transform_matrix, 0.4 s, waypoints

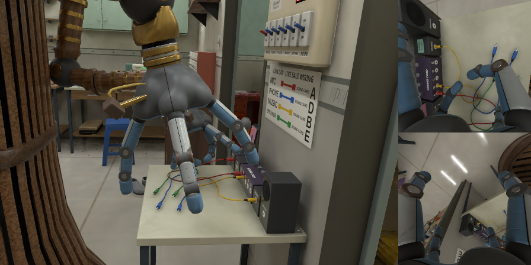R 398 -458 1048, 25 0 -97, 1 100 0, 195, tips 0 -110 179, 109 0 179, 0 109 179, -109 0 179. L 477 -43 899, 30 -32 -90, -75 -67 -1, 22, tips 0 21 163, 145 0 158, 0 -21 163, -143 0 160. Base. Camera 356 -945 1248, 11 96 -26, 99 -10 4
right matrix: -0.967 0.006 0.253 0.398 0.007 1.000 0.002 -0.458 -0.253 0.004 -0.967 1.048; gripper: 0.195; thumb: 0.000 -0.110 0.179; index: 0.109 0.000 0.179; middle: 0.000 0.109 0.179; ring: -0.109 0.000 0.179
left matrix: 0.597 -0.745 0.296 0.477 -0.671 -0.667 -0.324 -0.043 0.439 -0.006 -0.898 0.899; gripper: 0.022; thumb: 0.000 0.021 0.163; index: 0.145 0.000 0.158; middle: 0.000 -0.021 0.163; ring: -0.143 0.000 0.160
base: 0.000 0.000 0.000

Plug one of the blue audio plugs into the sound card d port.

right matrix: -0.967 0.006 0.253 0.398 0.007 1.000 0.001 -0.458 -0.253 0.003 -0.967 1.048
left matrix: 0.285 -0.948 0.139 0.449 -0.854 -0.317 -0.412 -0.055 0.435 -0.001 -0.900 0.899; ring: -0.146 0.000 0.157
